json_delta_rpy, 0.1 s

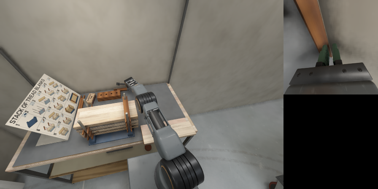R 803 112 46, 64 0 -77, 77 0 64, 13. Base. Head -12 46. Camera 18 150 727, 68 -14 -72, -20 -98 0

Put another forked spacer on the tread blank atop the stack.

{"arm": {"position": {"x": 0.0, "y": -8.1, "z": 0.0}, "grip": 0.15}}
